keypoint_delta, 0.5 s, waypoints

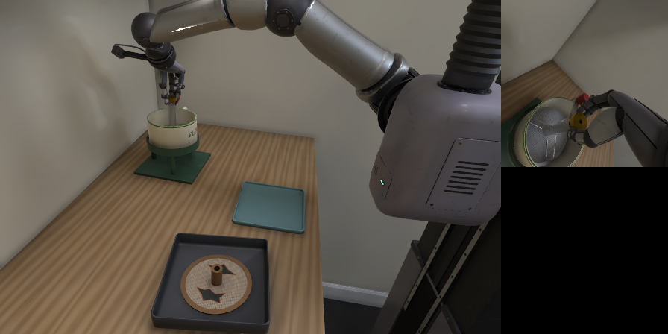R -189 293 803, 0 100 0, 26 0 96, 27, tips 14 18 105, 21 57 105, 5 58 105, -8 36 47. Base. Camera 1359, 4 52 85, 100 -7 0

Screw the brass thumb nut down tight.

R501500499552500508450500492t499497499i500504500m500505500r500499502
